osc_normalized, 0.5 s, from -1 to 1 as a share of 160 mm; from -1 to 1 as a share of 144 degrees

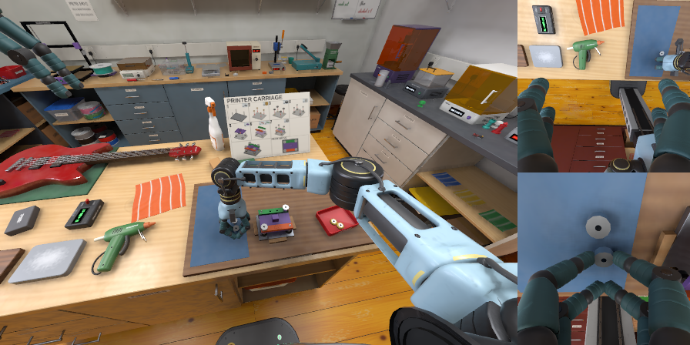R 406 15 907, -29 0 -96, -2 -100 0, 15, tips 19 -16 131, 19 16 131, -19 7 128, -19 -6 128. L 476 304 1351, 0 0 -100, 0 -100 0, 112, tips 19 66 131, 19 -66 131, -19 -66 131, -19 66 131. Base. Head -10 45. Camera 134 -13 1448, 69 -12 -71, -17 -98 0

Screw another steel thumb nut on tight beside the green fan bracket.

[0.081, -0.155, 0.374, 0.000, 0.000, 0.399, 0.99, 0.000, 0.000, 0.000, 0.000, 0.000, 0.000, 0.000, 0.000, 0.000, 0.000, 0.000, 0.000, 0.001, 0.002, -0.001, 0.000, 0.000, 0.000, -1.00, 0.000, 0.000, 0.000, 0.000, 0.000, 0.000, 0.000, 0.000, 0.000, 0.000, 0.000, 0.000, 0.000, 0.000, 0.000, 0.000, 0.000]
